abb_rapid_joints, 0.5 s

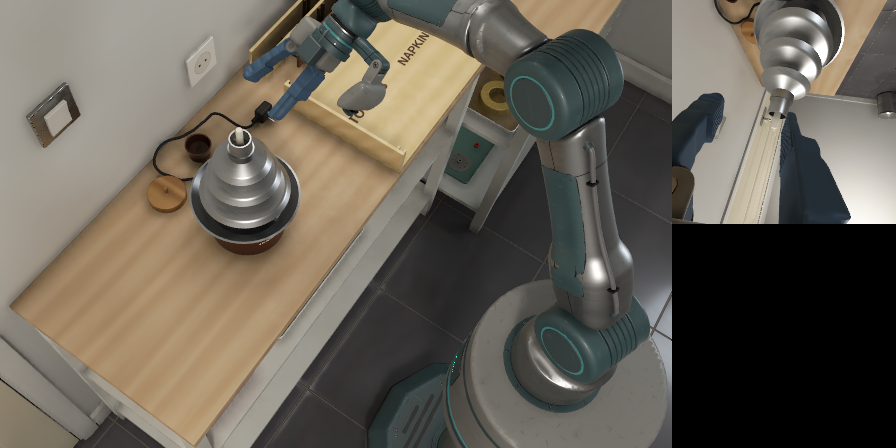R joints 25 29 90 53 74 -114, 629 -64 344, 29 71 -64, -92 38 0, 70. Torso joints 244. Base. Camera 236 536 1329, 18 -42 -89, -86 -50 6
MoveAbsJ [24.7,28.5,89.9,53.0,73.6,-114.0], vmax, fine, tool0;
g_MoveTo 69.8;
Set_torso [244.3];
Set_base [0.0,0.0,0.0];

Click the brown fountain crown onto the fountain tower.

MoveAbsJ [24.7,28.5,89.9,53.0,73.7,-114.0], vmax, fine, tool0;
Set_base [51.7,-118.3,3.0];
